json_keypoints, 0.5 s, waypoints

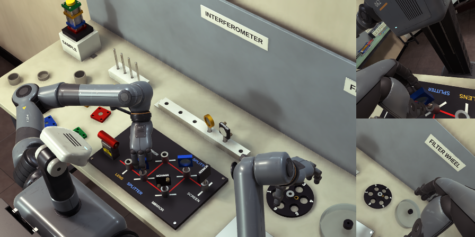R 479 -372 1179, 0 0 -100, 100 0 0, 96, tips 17 -13 122, 29 106 123, 6 107 125, -18 107 121. L 385 133 970, -3 -1 -100, 69 72 -3, 25, tips 16 -26 123, 25 -68 125, 6 -67 125, -13 -41 66. Base. Camera -306 -864 2424, 45 52 -73, 70 -71 -8
{"right": {"points": [478.9, -372.2, 1298.7, 420.8, -372.2, 1178.8, 536.8, -372.2, 1178.7], "thumb": [16.8, -12.7, 121.9], "index": [29.1, 106.0, 123.5], "middle": [5.6, 107.0, 124.6], "ring": [-18.0, 106.8, 121.1]}, "left": {"points": [388.5, 134.7, 1089.6, 400.6, 149.3, 968.9, 369.3, 116.8, 970.3], "thumb": [16.5, -25.9, 123.4], "index": [25.4, -67.8, 124.9], "middle": [5.6, -67.4, 124.6], "ring": [-13.1, -40.5, 66.1]}, "base": [0.0, 0.0, 0.000]}

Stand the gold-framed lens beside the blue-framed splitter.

{"left": {"points": [398.5, 133.9, 1121.6, 408.8, 150.2, 1000.9, 381.4, 113.6, 1002.4], "thumb": [16.5, -25.4, 123.6], "index": [25.7, -68.3, 125.3], "middle": [5.6, -67.6, 124.7], "ring": [-13.2, -40.5, 67.0]}}
